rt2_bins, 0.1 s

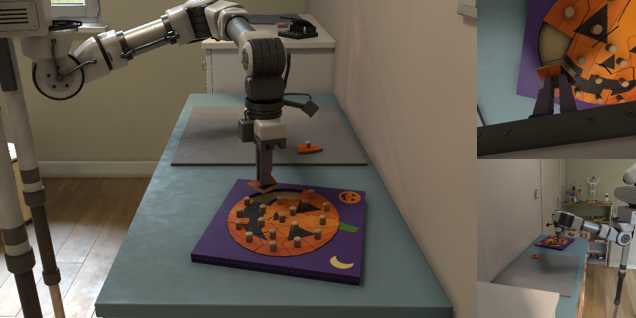R 609 -356 838, 0 0 -100, 0 -100 0, 10. Base. Camera 342 -1174 1229, 24 89 -38, 96 -26 -1

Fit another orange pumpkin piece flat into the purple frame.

0 128 127 126 127 128 129 255 128 128 128
